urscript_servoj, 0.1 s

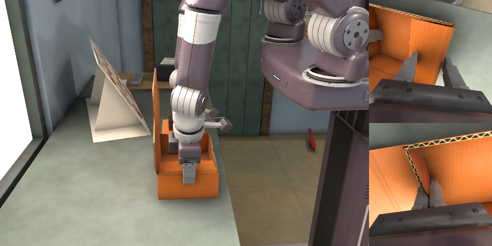R joints -29 60 15 96 0 9 28, 388 -4 15, 0 0 -100, -2 100 0, 6. L joints 12 40 32 99 52 22 -64, 391 195 76, -1 -31 -95, 1 95 -31, 54. Torso joints 789. Base. Camera 448 990 574, -6 -90 -42, -100 6 -1
servoj([-0.5114, 1.0442, 0.2606, 1.6782, 0.0048, 0.1592, 0.4896]) # right
rq_move(238) # right
servoj([0.2173, 0.6989, 0.5556, 1.7249, 0.9145, 0.3853, -1.1136]) # left
rq_move(109) # left
set_torso([0.789])
set_base([0.000, 0.000, 0.0000])

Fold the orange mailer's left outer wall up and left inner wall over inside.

servoj([-0.5108, 1.0628, 0.2624, 1.6653, 0.0237, 0.1593, 0.4697]) # right
rq_move(255) # right
servoj([0.1076, 0.7845, 0.4607, 1.7901, 0.7772, 0.1940, -0.8912]) # left
rq_move(119) # left
set_torso([0.788])
set_base([0.000, 0.000, 0.0002])
